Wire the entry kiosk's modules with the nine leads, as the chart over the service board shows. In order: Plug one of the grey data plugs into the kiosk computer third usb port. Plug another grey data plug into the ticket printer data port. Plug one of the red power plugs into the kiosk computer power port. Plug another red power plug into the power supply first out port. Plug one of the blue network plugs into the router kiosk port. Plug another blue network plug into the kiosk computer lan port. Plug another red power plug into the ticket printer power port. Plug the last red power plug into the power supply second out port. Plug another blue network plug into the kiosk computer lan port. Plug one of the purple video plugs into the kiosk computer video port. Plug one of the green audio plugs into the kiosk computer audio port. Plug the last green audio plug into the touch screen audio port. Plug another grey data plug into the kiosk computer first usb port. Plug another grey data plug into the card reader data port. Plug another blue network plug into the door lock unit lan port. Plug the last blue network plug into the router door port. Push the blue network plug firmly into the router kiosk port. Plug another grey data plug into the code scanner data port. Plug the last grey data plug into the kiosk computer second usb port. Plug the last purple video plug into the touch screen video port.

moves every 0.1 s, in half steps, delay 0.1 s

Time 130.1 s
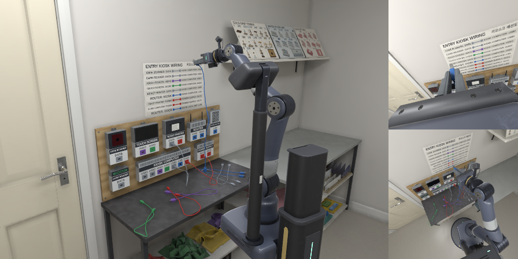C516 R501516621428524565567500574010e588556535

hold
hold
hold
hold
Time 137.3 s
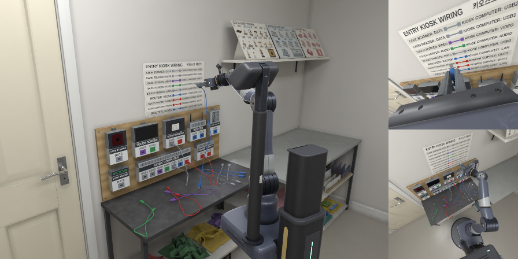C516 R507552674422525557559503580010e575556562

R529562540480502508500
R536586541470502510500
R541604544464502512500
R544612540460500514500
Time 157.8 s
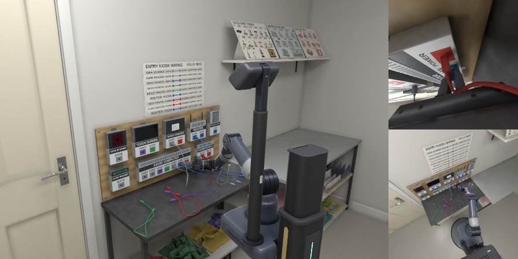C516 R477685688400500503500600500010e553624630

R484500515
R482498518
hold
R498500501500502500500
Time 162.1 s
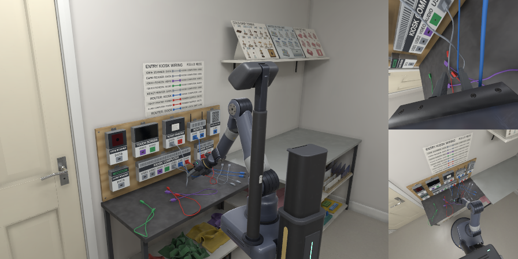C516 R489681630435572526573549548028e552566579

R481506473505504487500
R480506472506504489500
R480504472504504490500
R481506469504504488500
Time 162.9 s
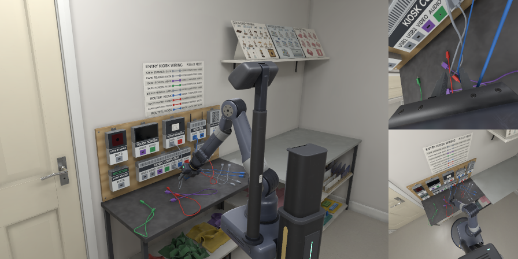C516 R481683628451578538582527550030e545566574

hold
hold
hold
hold
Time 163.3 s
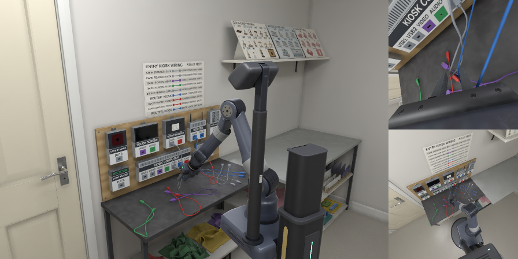C516 R480683628451578538582527551030e545566574

hold
R493500473
R485496469493500503500
R475492465491496504500
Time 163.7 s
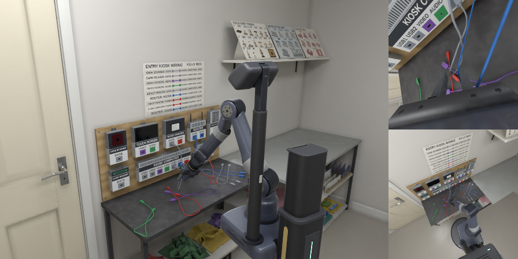C516 R480683627450578538582527551030e545566574

R468488463486494503500
R464480480486492503500
R470484480485490500500
R478486477483488496500
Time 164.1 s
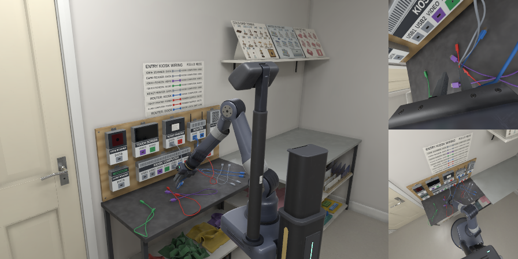C516 R473680620446580527577534554027e545566572

R485486478483486490500
R498488484486490482500
R511490491488494477500
R523490504493500473500
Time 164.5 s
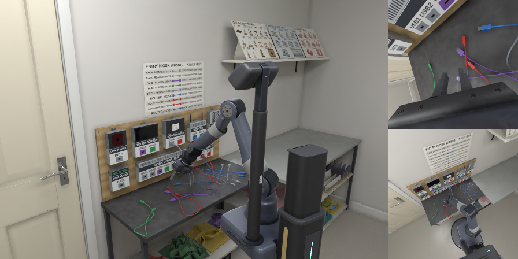C516 R470678616453587513576532557027e545566572

R533488517499504470500
R538486525503508471500
R539484532506512472500
R535482533509512475500
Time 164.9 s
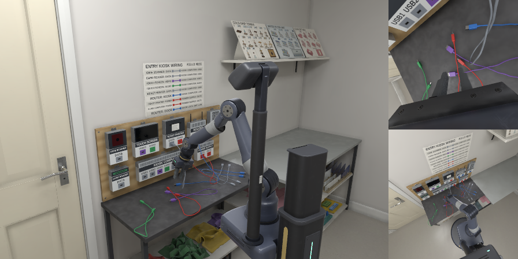C516 R477675620473595514583516553027e545566572

R532482530511512478500
R522484523509510485500
R514490514505506491500
hold
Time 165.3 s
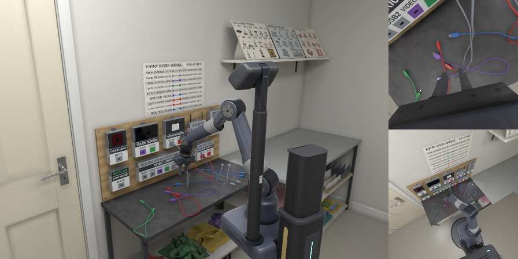C516 R483672626488597522588501547027e545566571

hold
hold
R502498499
hold
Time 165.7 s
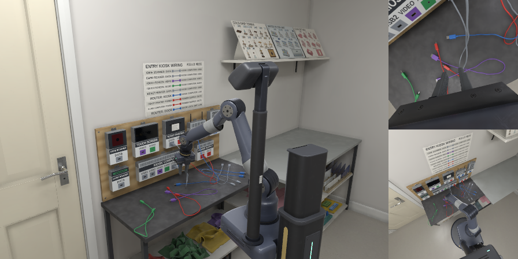C516 R483672627489597522589500546027e545566571

R497500503501500502500
R485506510506500504500
R468516522512500508500
R445524535517500510500
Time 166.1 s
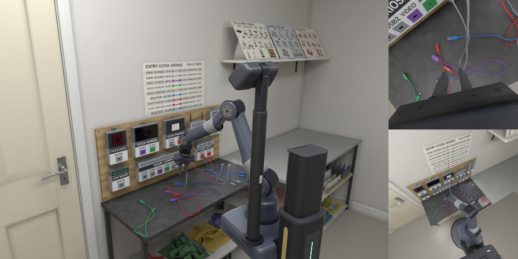C516 R481673628487596525589500546027e542567573

R433532547522500512500
R427544549528500515500
R432556545528502515500
R447566534522500512500
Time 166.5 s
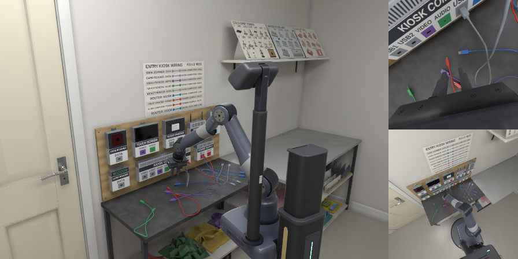C516 R466682638479589541589500546027e530576578

R467566524517500510500
R484554513512500508500
R495534504
R500514500503500503500
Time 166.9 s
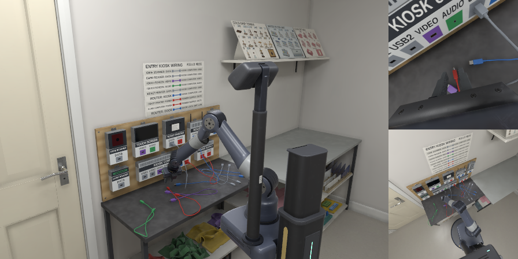C516 R459695643474582550589500546027e523584582

R502502499
hold
hold
hold
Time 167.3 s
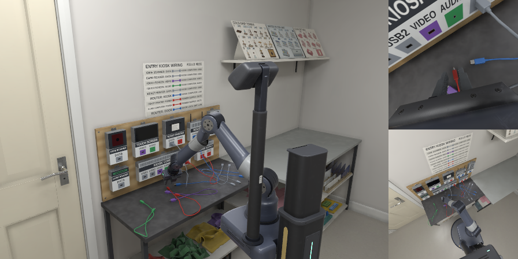C516 R459696643473582551589500546027e522584582

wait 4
R503498501
R503498503
hold
hold
hold
R501510497
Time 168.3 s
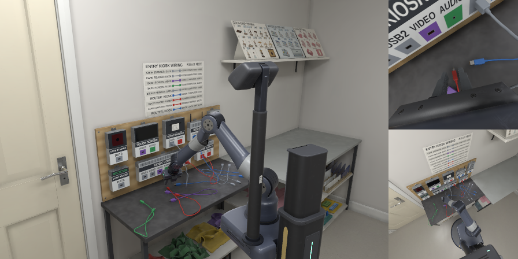C516 R460696643473582551589500546027e522584582

R503522497499500498500
R501532497
R500536500
R501528502
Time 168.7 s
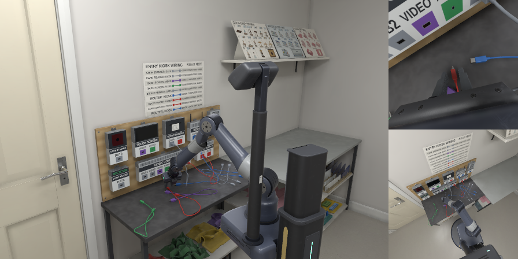C516 R459702643474582551589500546027e519588584

R503516501
hold
hold
R504500498
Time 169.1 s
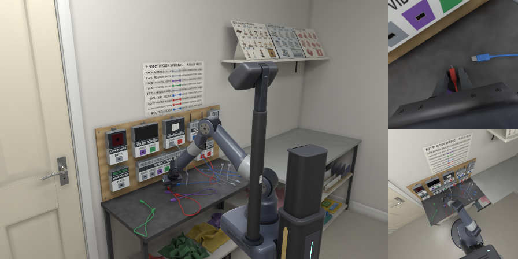C516 R459704643474582551589500546027e519590584

R504500498500500500472
hold
hold
hold
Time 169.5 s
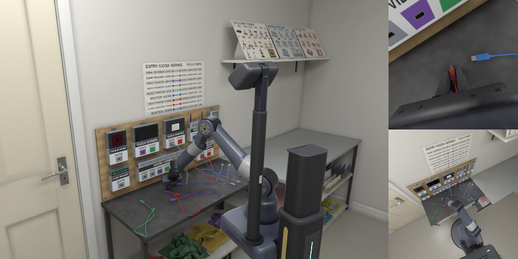C516 R459705643474582551589500546011e519590584

hold
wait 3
R504476498501502502500
R504450494
R510418481501498502500
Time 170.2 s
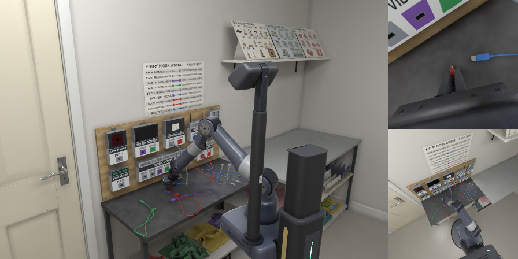C516 R460702643474582551589500545010e521587583

R514396471500494500500
R519380462500490500500
R523376456499490498500
R524376453497490499500
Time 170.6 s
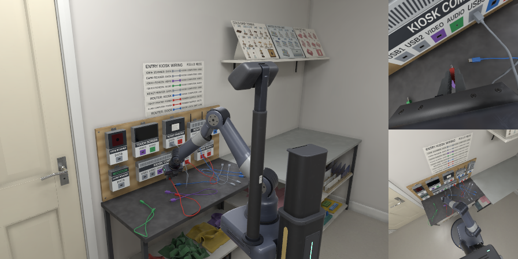C516 R462679636471582550587500550010e534571572

R522378452498488501500
R522378454500488500500
R521376455502490499500
R519374458503490501500
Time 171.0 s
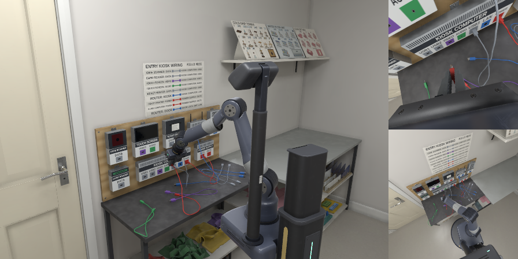C516 R467653626467582547582500557010e551560561

R518372460503488503500
R517370463507488506500
R516370465510490509500
R513370469511490511500
